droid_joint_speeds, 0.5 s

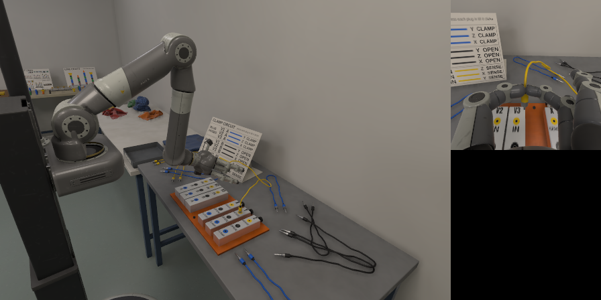R joints 9 53 7 136 28 -88 112, 621 -30 1062, 90 -7 -42, -9 -100 -2, 0, tips 0 -13 158, 30 95 176, 0 9 161, -30 96 176. Torso joints 984. Base. Camera -30 -865 1619, 56 72 -41, 80 -60 3

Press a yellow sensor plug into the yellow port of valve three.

[0.21, 0.69, 0.16, -0.14, 0.34, -1.31, 0.31, 1.00, 0.000, 0.000, 0.000, 0.000, 0.000, 0.000, 0.000, 0.000, 0.000, 0.000, 0.000, 0.000, 0.000, 0.000, 0.000, 0.000]
